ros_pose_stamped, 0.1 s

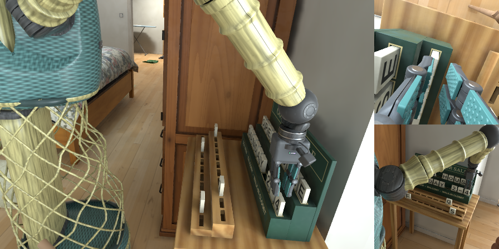R 753 -566 164, 3 -1 -100, -98 19 -4, 20. Base. Camera 406 -1099 581, 13 91 -40, 99 -12 6
pose: {position: {x: 0.7530, y: -0.5659, z: 0.1642}, orientation: {x: -0.638, y: 0.770, z: -0.014, w: 0.011}}
gripper: {position: 0.0198}
base: {forward: 0.0000, left: 0.0000, turn_left: 0.000}

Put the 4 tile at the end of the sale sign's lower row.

pose: {position: {x: 0.7190, y: -0.5713, z: 0.1884}, orientation: {x: -0.638, y: 0.770, z: -0.011, w: 0.009}}
gripper: {position: 0.0582}
